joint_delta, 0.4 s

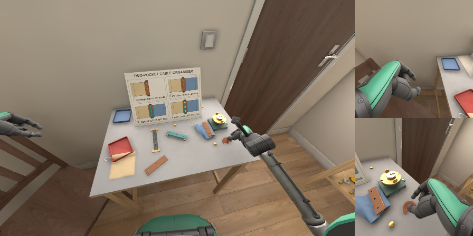R joints -8 31 -1 124 0 -67 81, 473 -303 54, 39 26 -88, 63 -78 5, 8, tips 15 31 124, 16 62 125, 6 44 74, -10 41 66, -22 39 60. L joints -19 51 45 114 65 -67 33, 438 486 200, 25 -37 -89, -86 -50 -3, 11, tips 15 -28 125, 15 -65 126, 7 -44 74, -10 -40 66, -21 -39 59. Torso joints 249. Base. Camera 137 -5 543, 70 -5 -71, -6 -100 1

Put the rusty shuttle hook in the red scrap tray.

R496491493493478507519501t500499500i500501500m500500500r500500500l500500500 L500500501500501500500499t500500500i500500500m500500499r500500500l500500500 B500500500
